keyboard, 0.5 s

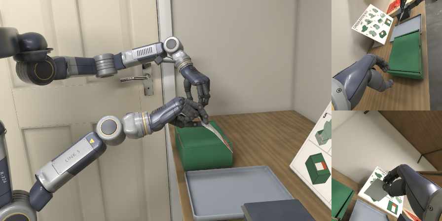R 80 259 790, 87 49 5, 48 -87 7, 0, tips 15 43 123, 23 54 125, 5 53 125, -10 43 56, -22 42 51. L 93 291 1103, 4 100 -4, -64 6 77, 31, tips 15 -24 124, 24 -70 125, 6 -70 125, -10 -40 66, -21 -39 60. Base. Camera 1247, -2 27 96, 100 6 0

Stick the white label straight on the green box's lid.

R> d4 r1 w114 k1 q1 j1
